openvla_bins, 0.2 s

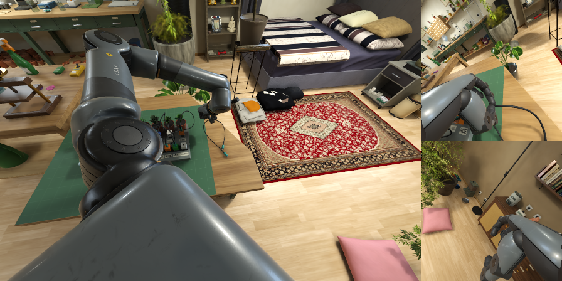R 480 234 234, -1 59 81, 58 66 -47, 28, tips 17 16 108, 27 77 109, 6 44 75, -13 40 67. L -9 -106 734, 3 58 82, 64 62 -46, 0, tips 18 -38 108, 24 -50 109, 6 -45 63, -14 -43 56. Base. Head 43 54. Camera 624, 0 -58 -81

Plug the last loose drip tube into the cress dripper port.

128 128 128 128 128 128 74 128 128 128 128 128 128 128 128 128 128 128 128 125 136 155 128 131 136 0 128 128 128 128 128 128 128 128 128 128 128 128 128 128 128 128 128
